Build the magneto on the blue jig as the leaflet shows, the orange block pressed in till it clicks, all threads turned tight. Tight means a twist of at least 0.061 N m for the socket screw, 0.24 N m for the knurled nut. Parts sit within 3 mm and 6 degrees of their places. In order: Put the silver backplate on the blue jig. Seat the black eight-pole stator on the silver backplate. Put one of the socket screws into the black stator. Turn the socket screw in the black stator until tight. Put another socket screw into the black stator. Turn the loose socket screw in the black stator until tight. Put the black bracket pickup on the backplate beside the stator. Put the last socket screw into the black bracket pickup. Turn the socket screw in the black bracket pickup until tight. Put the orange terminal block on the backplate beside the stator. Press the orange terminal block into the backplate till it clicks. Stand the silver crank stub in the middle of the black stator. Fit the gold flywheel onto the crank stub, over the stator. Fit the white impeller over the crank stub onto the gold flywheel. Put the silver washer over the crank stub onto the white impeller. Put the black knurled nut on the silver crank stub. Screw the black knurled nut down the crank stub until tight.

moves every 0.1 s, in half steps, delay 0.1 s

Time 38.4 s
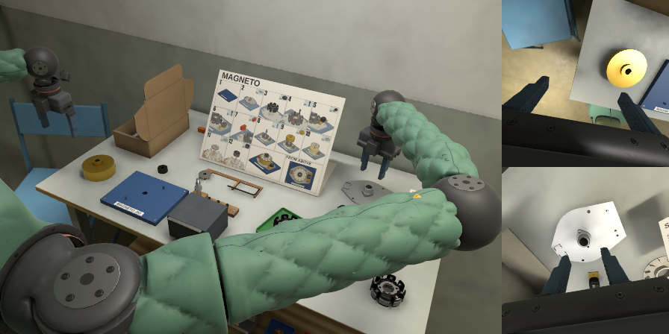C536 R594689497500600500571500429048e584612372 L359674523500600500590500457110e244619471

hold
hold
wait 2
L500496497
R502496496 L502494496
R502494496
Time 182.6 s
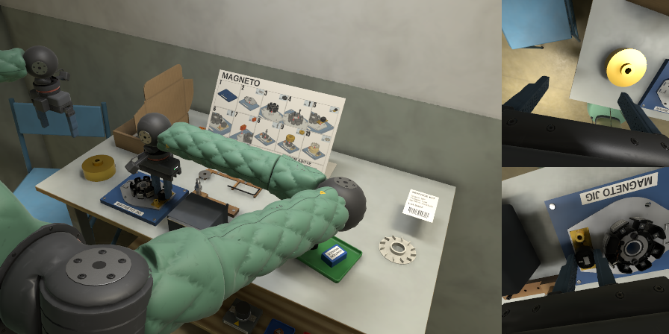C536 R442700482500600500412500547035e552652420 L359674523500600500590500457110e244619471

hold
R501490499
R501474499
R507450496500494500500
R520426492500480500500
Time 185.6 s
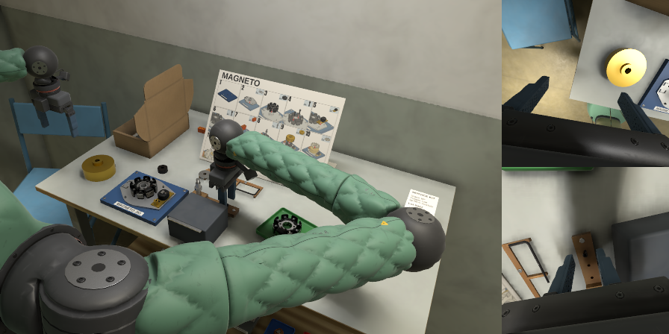C536 R489701475500600500454500411019e577643385 L360674523500600500590500457110e244619471

R500506497
hold
R500498497
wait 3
R501498499500500500484
hold
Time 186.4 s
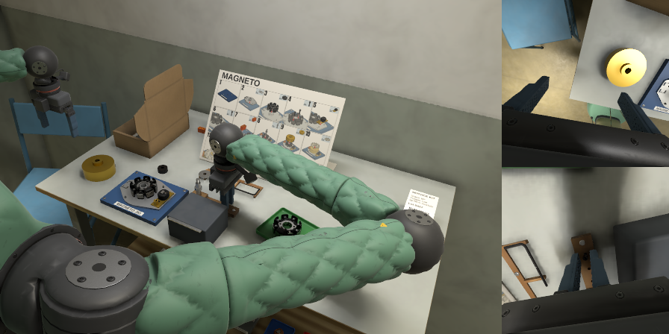C536 R489703475500600500454499411009e577643385 L359673523500600500590500457110e244619471

hold
R500496497
R500492497
R500482497
R500466497
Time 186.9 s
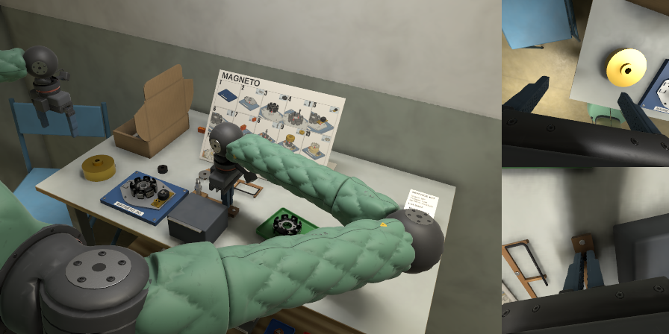C536 R488700475500600500454499411007e577643385 L360674523500600500590500457110e244619471

R500452497
R500450497
R500462497
R501478499
R501490499
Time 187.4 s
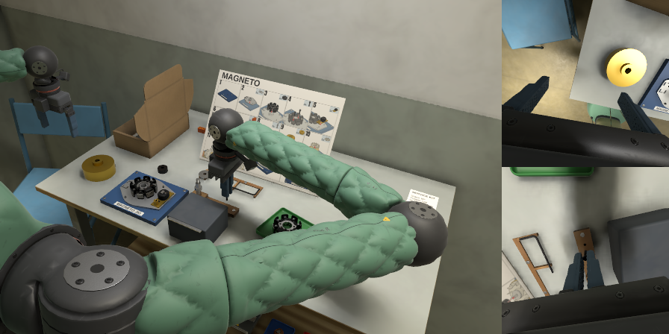C536 R488691475500600500454499411007e578639386 L359673523500600500590500457110e244619471

hold
hold
hold
R500484497500498500500
R496466498500492500500
R482442498500472500500
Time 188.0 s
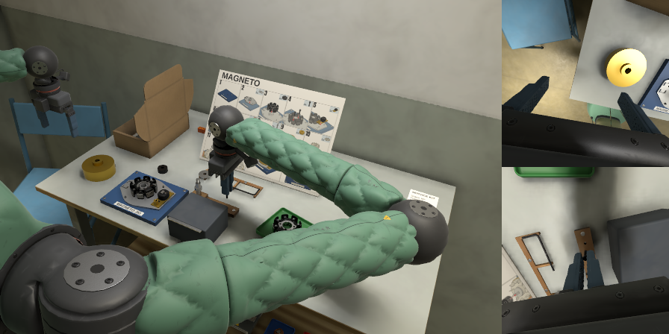C536 R488687475500600499458499409007e578637386 L360673523500600500590500457110e244619471

R468428497501446499500
R452434498500420500500e484468542
R441450497500402500500e478472550
R439468496500400500500e475486550
R442480496500400500500e475492547
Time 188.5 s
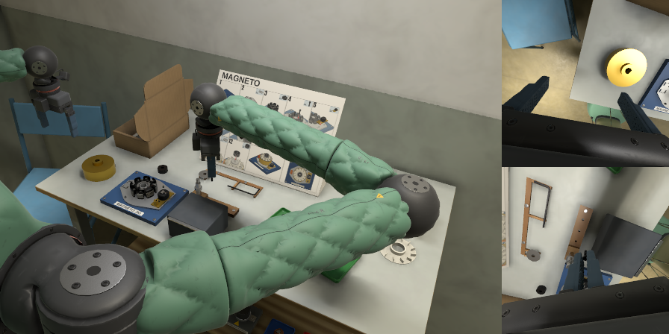C536 R473673475501600500537500407007e573629397 L359674523500600500590500457110e244620471

R451488496499414501500
R456492497499426501500
R465494497501438501500
R469496499501448501500
R468498497500446500500
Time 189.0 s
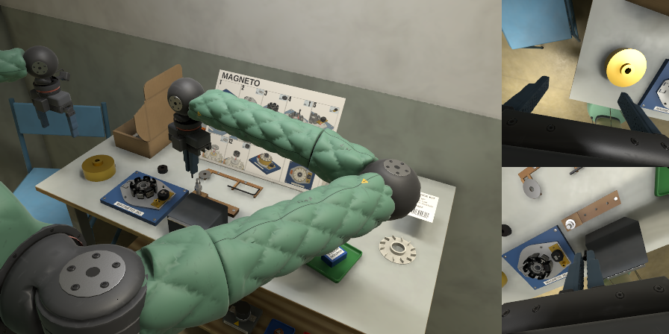C536 R463672475500600500584500446007e568628405 L360673523500600500590500457110e244619471

R463500496500438500500
R453502497500422500500
R443504498500406500500
R438510497500400500500e461506549
R442516496501402501500e466504542
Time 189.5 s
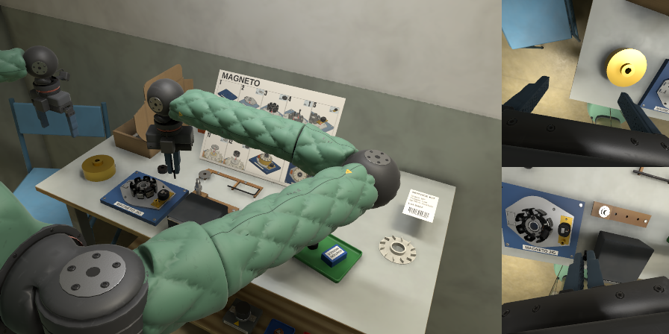C536 R450674475500600499599500515007e560629416 L359674523500600500590500457110e244619471

R451522496501412501500e464514538
R456530497500424500500e470524533
R466538499500440500500e475522526
R475548496500456500500e479528519
R486544497500476500500
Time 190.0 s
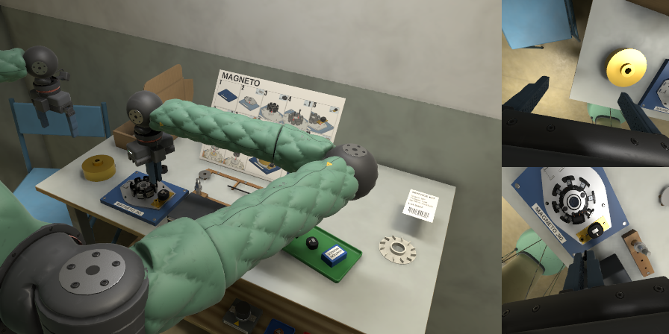C536 R439684475500600500570500571007e554633423 L359674523500600500590500457110e244619472

R494540497500488500500
R500530497
R500520497
R500508497
hold
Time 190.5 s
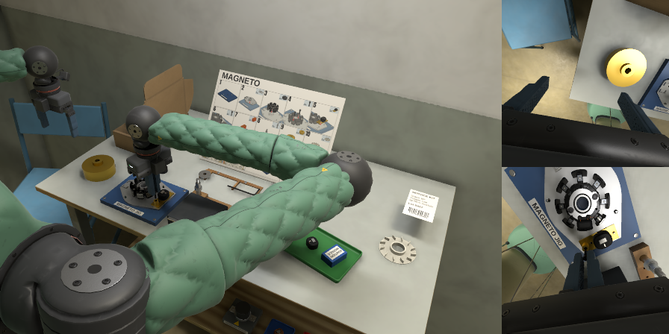C536 R438692474500600499566500575007e553638423 L359673523500600500590500457110e244619471

hold
R501502499
R501508499501500501500
R500510497
R500508497
R500504497
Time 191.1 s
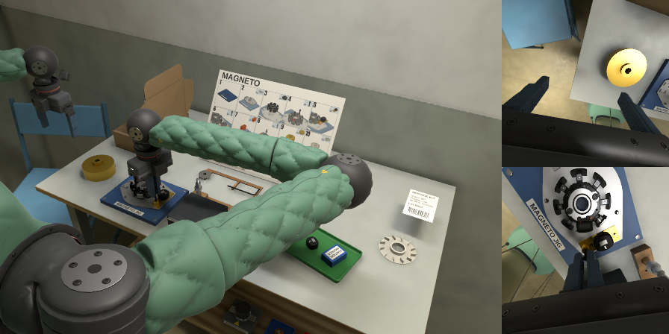C536 R438694475500600500566500575007e553639423 L360674523500600500590500457110e244619471

hold
hold
hold
Re498472507
Re497448511
Re494432514
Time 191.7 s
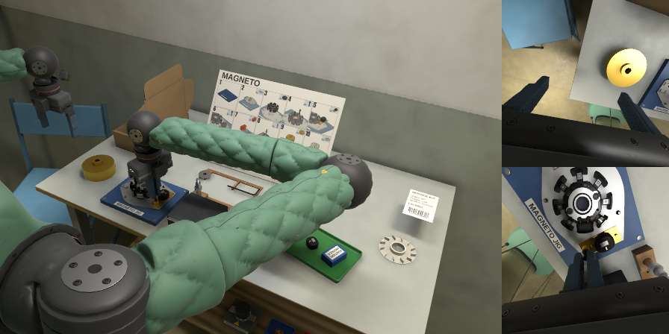C536 R438694475500600500566500575007e553633423 L360673523500600500590500457110e244619471

Re492434512
Re492432512 Le507502507
Re490432512 Le508506506
Re488434511
Re485432511
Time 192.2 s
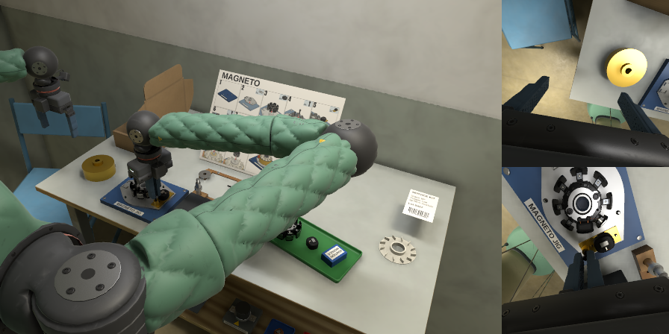C536 R438694475500600500566500575007e552613426 L359673523500600500590500457110e244619471

Re483438511
Re480438510
Re481446509
hold
hold
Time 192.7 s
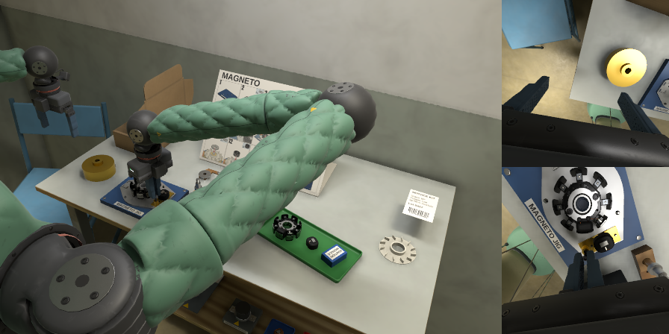C536 R438694475500600500566500575007e548598427 L359673523500600500590500457110e244619471

hold
hold
hold
R500502497
R500508497
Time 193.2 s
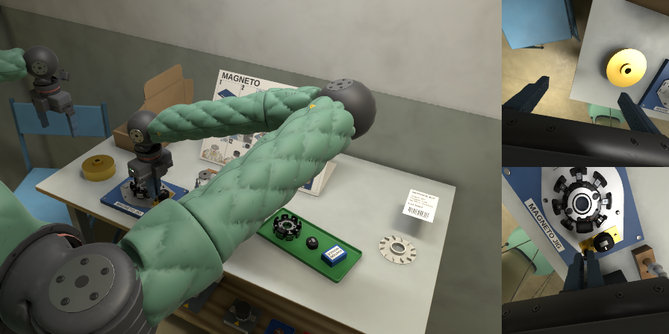C536 R438695475500600500566500575007e548599427 L359673523500600500590500457110e244619471

R500514497
R501512499
R501508499
R500506497500508500500
R500502497500546500500e493502507
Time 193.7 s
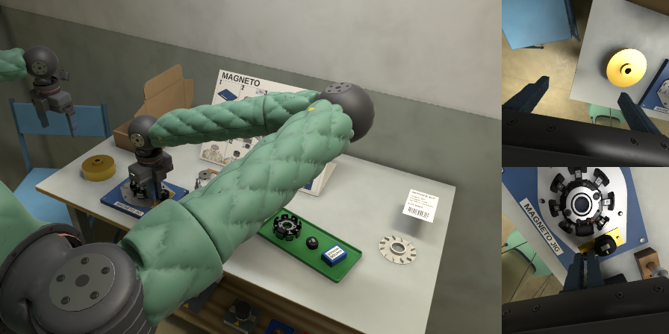C536 R438698475500600500571500571007e548601428 L360673523500600500590500457110e244619471

R500500497501586499500
R500500497500606500500
R500500497500610500500e498510504
R501500499500612500500
R500500497500614500500e498506504
